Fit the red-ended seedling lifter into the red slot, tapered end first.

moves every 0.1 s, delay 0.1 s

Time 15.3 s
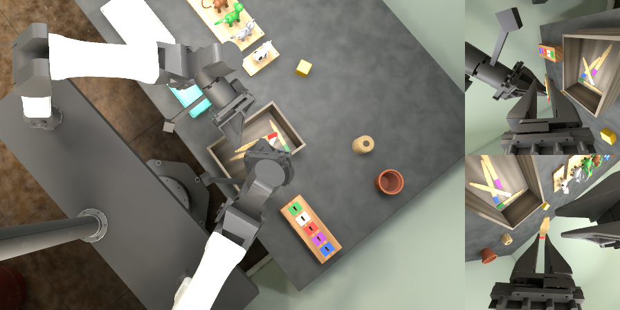C583 R516700283544552574468432566011 L504704280555551435473585544024

L511512489
L508507492
L505503497501500499500
hold
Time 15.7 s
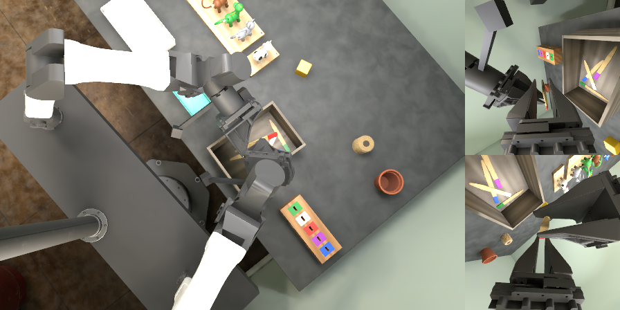C583 R516700283544552574468432566011 L507708277554552434473585544024

L501501500500500499496
L501501500
L501501500500500500496
hold
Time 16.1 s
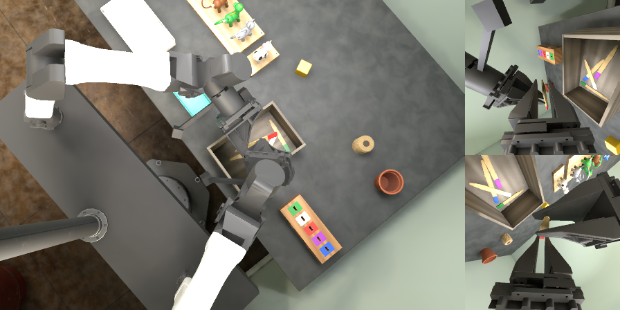C583 R516700283544552574468432566011 L507708276555551434474585545020

L501500499500500500496
hold
L500500500500500500497
hold
